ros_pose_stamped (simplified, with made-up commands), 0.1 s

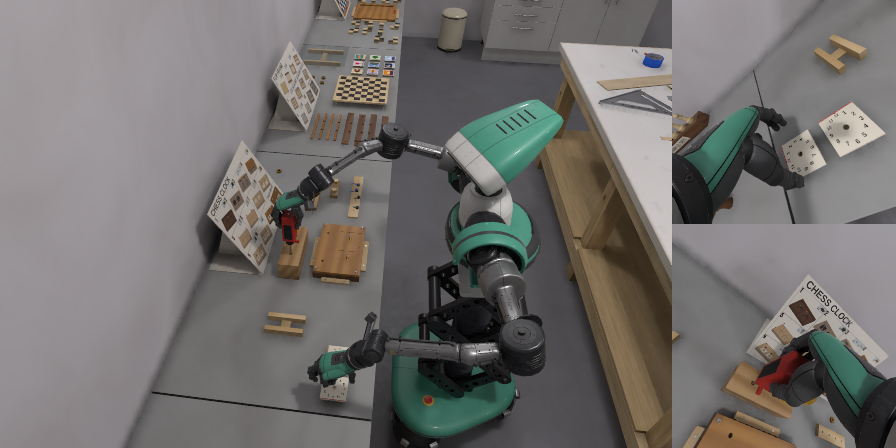R 631 39 1080, 1 -2 -100, 100 0 1, 36, tips 16 21 124, 20 72 125, 3 72 125, -13 69 121, -28 68 109. L 425 476 944, 0 0 -100, -100 0 0, 84, tips 15 3 125, 24 -96 125, 6 -96 125, -10 -40 66, -21 -39 60. Base. Camera 333 1166 2155, 9 -73 -68, -99 -13 1
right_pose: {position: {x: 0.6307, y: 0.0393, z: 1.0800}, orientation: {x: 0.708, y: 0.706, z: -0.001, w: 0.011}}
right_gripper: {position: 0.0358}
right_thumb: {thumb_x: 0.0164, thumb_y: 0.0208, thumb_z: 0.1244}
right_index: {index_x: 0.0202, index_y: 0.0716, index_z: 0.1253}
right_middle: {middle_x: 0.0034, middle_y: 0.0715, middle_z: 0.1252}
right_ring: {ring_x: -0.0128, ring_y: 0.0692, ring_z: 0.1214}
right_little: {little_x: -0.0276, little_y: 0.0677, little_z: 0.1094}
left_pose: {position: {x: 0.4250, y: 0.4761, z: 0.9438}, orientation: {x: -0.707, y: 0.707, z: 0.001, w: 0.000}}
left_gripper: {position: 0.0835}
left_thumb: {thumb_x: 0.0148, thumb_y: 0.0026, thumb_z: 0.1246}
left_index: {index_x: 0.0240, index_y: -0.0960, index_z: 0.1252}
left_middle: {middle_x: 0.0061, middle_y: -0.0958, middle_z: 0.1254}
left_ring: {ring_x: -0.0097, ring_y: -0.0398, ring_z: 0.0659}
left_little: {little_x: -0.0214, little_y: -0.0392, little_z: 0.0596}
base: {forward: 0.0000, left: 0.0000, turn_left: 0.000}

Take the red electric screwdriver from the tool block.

right_pose: {position: {x: 0.6298, y: 0.0394, z: 1.1251}, orientation: {x: 0.708, y: 0.706, z: -0.001, w: 0.012}}
right_gripper: {position: 0.0212}
right_thumb: {thumb_x: 0.0172, thumb_y: 0.0578, thumb_z: 0.1112}
right_index: {index_x: 0.0199, index_y: 0.0500, index_z: 0.1191}
right_middle: {middle_x: 0.0039, middle_y: 0.0594, middle_z: 0.1213}
right_ring: {ring_x: -0.0119, ring_y: 0.0645, ring_z: 0.1203}
right_little: {little_x: -0.0275, little_y: 0.0680, little_z: 0.1094}
left_pose: {position: {x: 0.4239, y: 0.4761, z: 0.9437}, orientation: {x: -0.707, y: 0.707, z: 0.001, w: 0.001}}
left_gripper: {position: 0.0833}
left_thumb: {thumb_x: 0.0149, thumb_y: 0.0025, thumb_z: 0.1246}
left_index: {index_x: 0.0240, index_y: -0.0962, index_z: 0.1252}
left_middle: {middle_x: 0.0061, middle_y: -0.0954, middle_z: 0.1253}
left_ring: {ring_x: -0.0098, ring_y: -0.0405, ring_z: 0.0654}
left_little: {little_x: -0.0213, little_y: -0.0392, little_z: 0.0596}
base: {forward: 0.0000, left: -0.0001, turn_left: 0.000}
